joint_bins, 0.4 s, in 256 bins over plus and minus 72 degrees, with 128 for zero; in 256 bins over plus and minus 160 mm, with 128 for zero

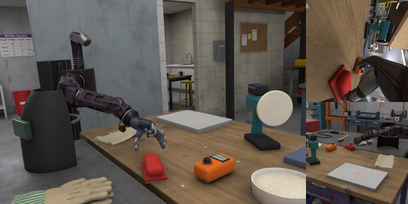R joints 91 67 -107 56 60 -22 -19, 598 -607 63, 26 -74 -61, 95 33 0, 76, tips 13 -4 104, 20 85 105, 5 85 105, -8 34 56, -18 33 50. Torso joints 633. Camera 785 -1381 363, -21 96 -18, 98 20 -6

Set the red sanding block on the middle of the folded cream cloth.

114 115 131 96 174 143 81 220 128 128 128 128 127 128 128 125 128 127 128 128 128 128 127 128
